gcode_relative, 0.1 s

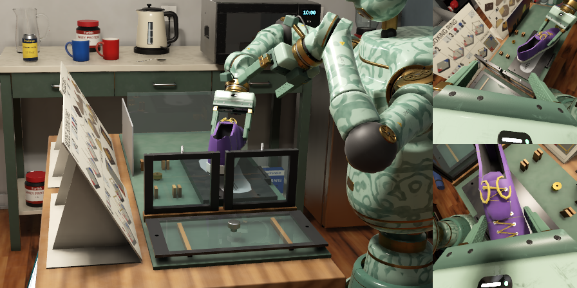R 462 -151 132, 18 59 -79, 96 -29 0, 78. L 421 159 333, 60 -50 -63, -79 -51 -35, 110. Base. Camera 635 1651 647, -7 -95 -29, -100 7 3

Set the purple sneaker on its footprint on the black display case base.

T1 G91 G1 X3.5 Y11.4 Z-5.3 A-0.1 B0.2 C6.9 S68.9
